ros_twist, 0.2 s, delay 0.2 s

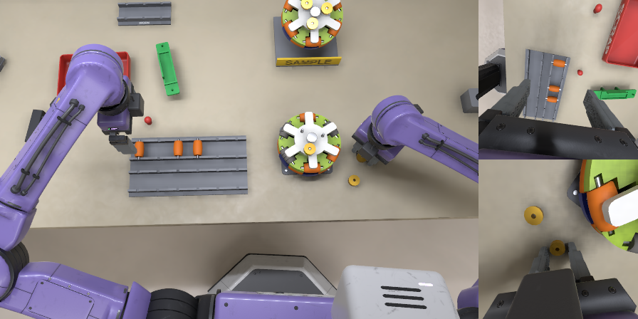R 452 -152 17, 0 0 -100, 65 76 0, 36. L 438 365 175, 0 0 -100, 100 7 0, 94. Base. Camera 142 132 963, 29 1 -96, 5 -100 0

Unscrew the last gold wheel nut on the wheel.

right_twist: {linear: {x: 0.000, y: 0.000, z: 0.180}, angular: {x: 0.00, y: 0.00, z: 0.00}}
right_gripper: {position: 0.036}
left_twist: {linear: {x: 0.000, y: 0.000, z: 0.000}, angular: {x: 0.00, y: 0.00, z: 0.00}}
left_gripper: {position: 0.094}
cmd_vel: {linear: {x: 0.000, y: 0.000}, angular: {z: 0.00}}
